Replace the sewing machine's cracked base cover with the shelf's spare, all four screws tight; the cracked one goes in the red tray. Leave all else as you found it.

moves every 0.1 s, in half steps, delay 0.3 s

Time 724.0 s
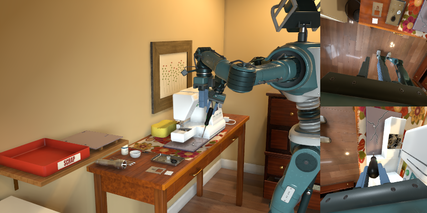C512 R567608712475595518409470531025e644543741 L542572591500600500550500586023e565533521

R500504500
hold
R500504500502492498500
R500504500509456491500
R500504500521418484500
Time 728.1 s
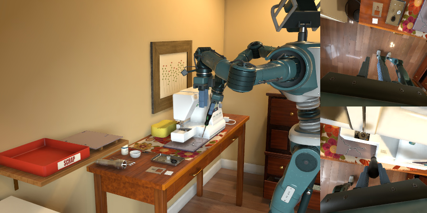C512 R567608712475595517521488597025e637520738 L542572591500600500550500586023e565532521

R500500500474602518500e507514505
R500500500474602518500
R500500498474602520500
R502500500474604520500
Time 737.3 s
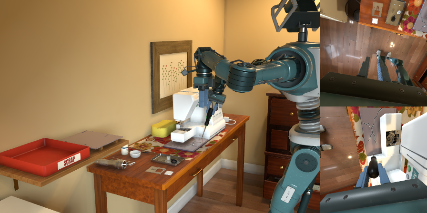C512 R567608712475595518406472518025e644544741 L543572591500600500550500586023e565533521

R500504502526396480500
R500504500526396482500
R500504500526396482500
R500504502526396480500e494478499
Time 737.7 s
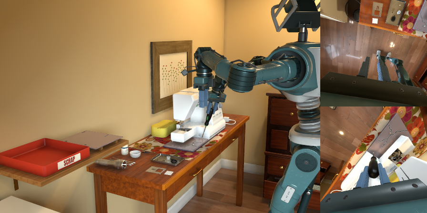C512 R567608712475595518414486451025e643540741 L543572591500600500550500586023e565532521

R498504502526398480500
R500504502526398482500
R500504502526396482500e494476499
R498504502526396480500
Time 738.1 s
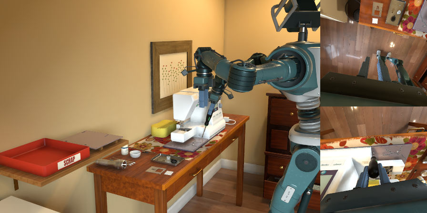C512 R567608712475595518483514402025e641535741 L543572591500600500550500586023e565532521

R498504500526396480500
R500504500526396482500
R500504502526396482500
R498504502526396482500e493478495
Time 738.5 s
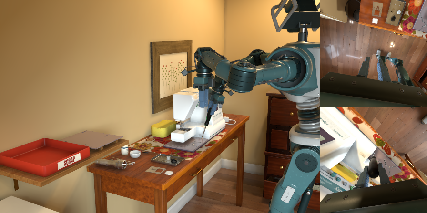C512 R567608712475595518557529423025e640530740 L543572591500600500550500586023e565533521

R498504500526398480500
R498504500526398482500
R498504502526396482500
R500504502526396482500
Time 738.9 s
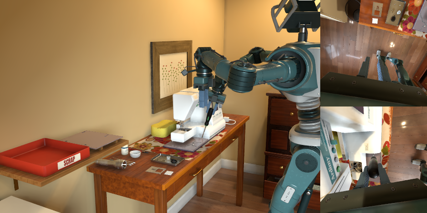C512 R568608712475595517594528483025e639527740 L543572591500600500550500586023e565533521

R498504500526396482500e491480493
R498504500526396480500
R498504500526398480500
R500504500526398482500
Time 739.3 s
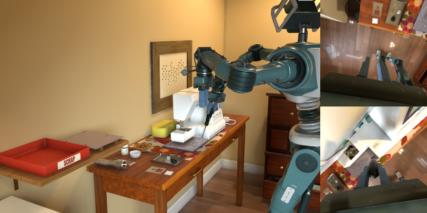C512 R567608712475595517581511558025e638523739 L543572591500600500550500586023e565533521

R500504500526396482500
R498504500526396482500e491484491
R498504500524404482500
R500500500515440489500
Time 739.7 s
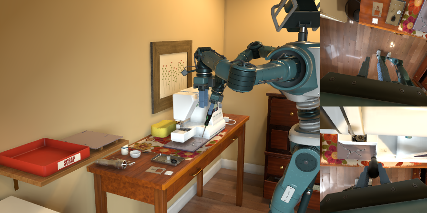C512 R567608712475595517507484598025e636519737 L543572591500600500550500586023e565532521

R500496500504486498500
R500496502491540509500
R500496500479582516500
R500500500474600518500
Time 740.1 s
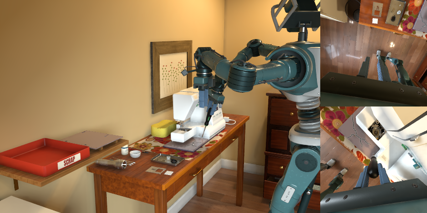C512 R567608712475595517453473584025e635516736 L542572591500600500550500586023e565532521

R500500502474602518500e505512506
R500500500474602520500
R500498500474602520500
R500500500474602518500e507512505
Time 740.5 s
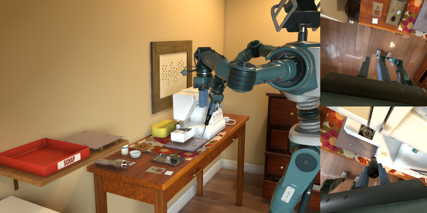C512 R567607712475595518512485598025e637519737 L542572591500600500550500586023e565532521

R500500500474602518500
R500498500474602520500
R502500500474602520500
R502500500472602519500
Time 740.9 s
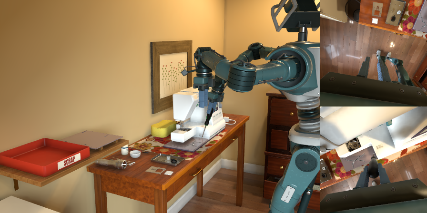C512 R567607712475595518571506570025e638522738 L542572591500600500550500586023e565533521

R500500500472604519500e507514505
R500500500474604520500
R500500500476602520500
R502500498474602518500
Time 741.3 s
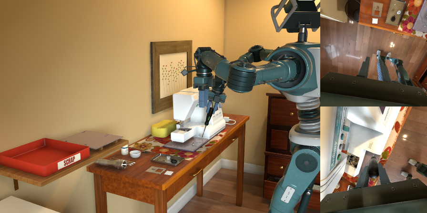C512 R568607712475595517595527488025e640526740 L542572591500600500550500586023e565533521

R502500500474602518500e502516502
R500500500474604518500
R500500498474604520500
R500500498474602520500
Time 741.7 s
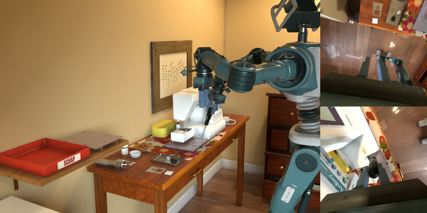C512 R568607712475595517554529421025e641530741 L542572591500600500550500586023e565532521

R500500500474602518500e504518502
R500500500474602518500
R500500498474602518500
R500500498474604520500e508518503
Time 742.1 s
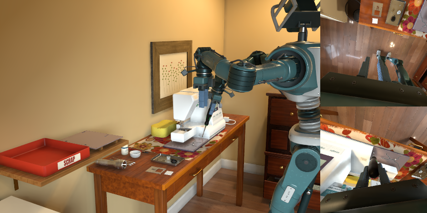C512 R568607712475595518478512403025e642535741 L542572591500600500550500586023e565532521

R500500500474604520500
R500500500474602518500
R500498500474602518500
R500498500474602518500e504516500
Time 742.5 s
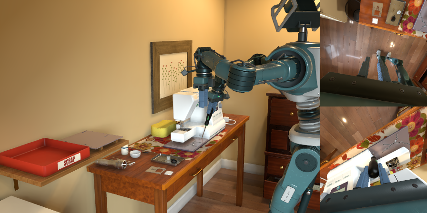C512 R567607712475595518417488446025e643539742 L542572591500600500550500586023e565533521

R500500500476596518500
R498504500485560511500
R498508500494522505500
hold
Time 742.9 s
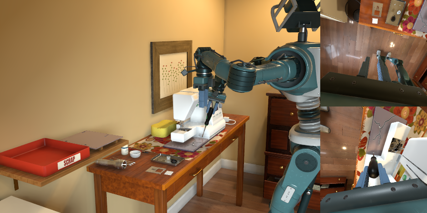C512 R567607712475595518407471522025e644544741 L542572591500600500550500586023e565533521

hold
hold
R500504500511456491500
R500504500523412484500
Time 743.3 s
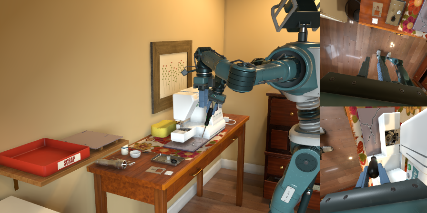C512 R567608712475595518414470540025e644545741 L543572591500600500550500586023e565533521

R500504500526396480500
R500504500526396480500e494476501
R500504500526396482500
R500504502526396482500
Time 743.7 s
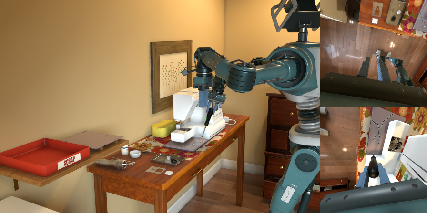C512 R567608712475595518403475499025e644543741 L543572591500600500550500586023e565533521

R500504502526396480500e496476500
R500504502526396480500
R500504502526394480500
R500504502526394480500e492478497
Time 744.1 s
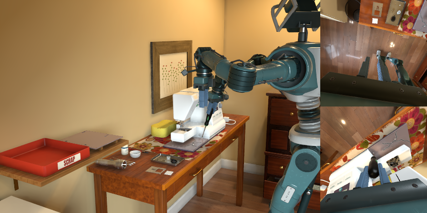C512 R567608712475595518431495428025e643539741 L543572591500600500550500586023e565532521

R500504500526396482500
R500504500526396482500
R500504502526396480500
R498504502526396480500e491476495
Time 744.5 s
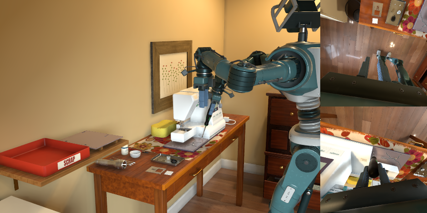C512 R567608712475595518511521403025e641532741 L543572591500600500550500586023e565533521

R500504502526394482500
R500504500526394482500
R498504500526396482500
R498504500526398480500
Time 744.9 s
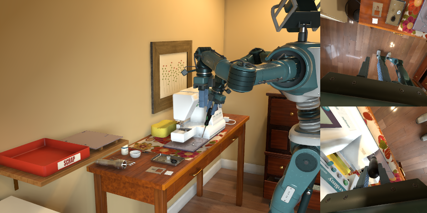C512 R567608712475595517572530437025e640529740 L542572591500600500550500586023e565532521

R498504500526398480500e491480493
R500504502526396482500
R500504502526396482500
R498504500526396482500
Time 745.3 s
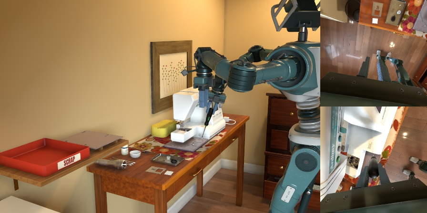C512 R567608712475595518595521522025e638524739 L543572591500600500550500586023e565532521

R498504500528398479500e487484489
R498504500526398482500
R498504502526398482500
R498504500526396482500e491484491
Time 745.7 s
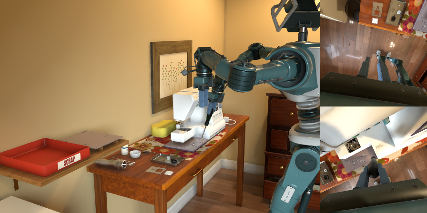C512 R567608712475595518553498585025e637520737 L543572591500600500550500587023e565532521

R498504500526396482500
R498504500524404482500
R498500500515440489500
R500496500504486498500
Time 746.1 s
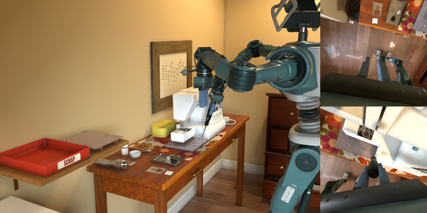C512 R567608712475595517477477594025e635517736 L543572591500600500550500586023e565532521

R500496500491540509500
R500496500479582516500e504504504
R500500500474600518500
R500498502474602520500
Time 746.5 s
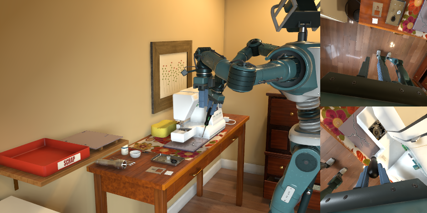C512 R567607712475595518464474590025e635516736 L542572591500600500550500586023e565532521

R500500502474602520500
R500500500474602518500
R500500500472602519500e505514506
R500498500474604520500
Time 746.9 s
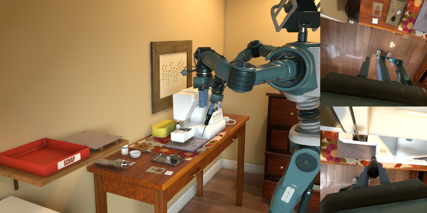C512 R567607712475595518539493592025e637519737 L542572591500600500550500586023e565533521

R502500500474604520500
R502500500474602518500
R502500500472602519500e507514505
R500500500474602520500
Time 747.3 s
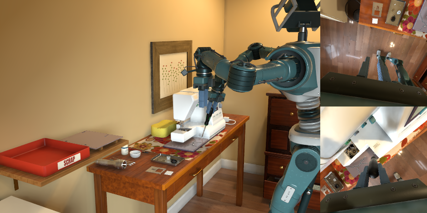C512 R567607712475595518591517537025e638523739 L542572591500600500550500586023e565532521

R500500498474602520500
R502500500474602518500
R500500500474604518500e504516504
R500500500474604520500
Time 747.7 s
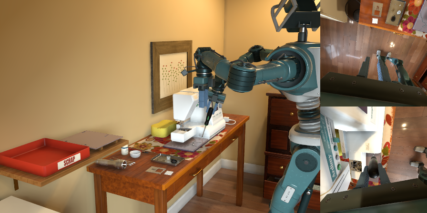C512 R567607712475595517590530469025e639525740 L542572591500600500550500586023e565532521

R500500498474602520500
R500500498474602518500e504516504
R500498500474602518500
R500498498474602518500
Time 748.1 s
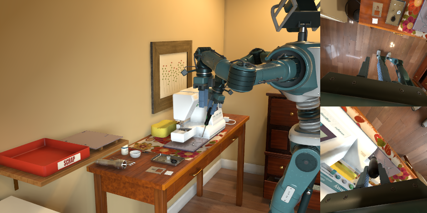C512 R568607712474595517527524407025e641531741 L542572591500600500550500586023e565532521

R500500498474604518500
R500500500474604520500e502518500
R500500500474602520500
R500500500474602518500
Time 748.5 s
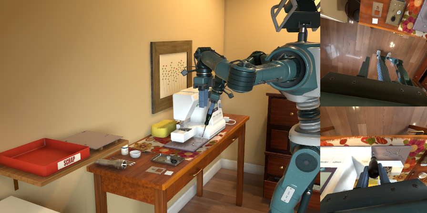C512 R568607712475595517460506409025e642534741 L542572591500600500550500587023e565533521

R502500500474602518500
R500500500474604518500e506518501
R500500500474604518500
R498500498476596518500
